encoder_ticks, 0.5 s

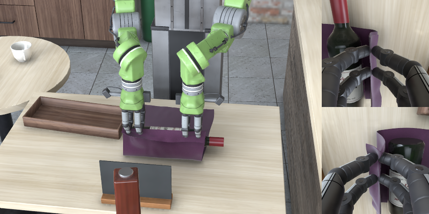R joints -15 -4 37 74 130 134 -36, 484 -91 117, 1 0 -100, -100 -2 -1, 0, tips 18 -4 147, 18 12 147, -18 11 147, -18 -4 147. L joints -16 -14 59 56 137 124 -26, 478 85 115, 1 0 -100, 100 2 1, 0, tips 19 2 147, 18 -14 147, -18 -12 147, -18 3 147. Torso joints 820. Base. Camera 1777 228 1069, -82 -15 -55, -16 99 -2
1878,2001,2464,2894,3530,3573,1641,0,18,-4,147,18,12,147,-18,11,147,-18,-4,147,1866,1886,2716,2683,3602,3456,1750,0,19,2,147,18,-14,147,-18,-12,147,-18,3,147,820,0,0,2048

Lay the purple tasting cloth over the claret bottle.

1845,1825,2509,3037,3500,3615,1644,0,18,10,140,18,-8,139,-18,-7,138,-18,14,138,1821,1692,2768,2833,3585,3485,1776,0,19,-10,141,18,3,139,-18,5,139,-18,-13,138,820,0,0,2048
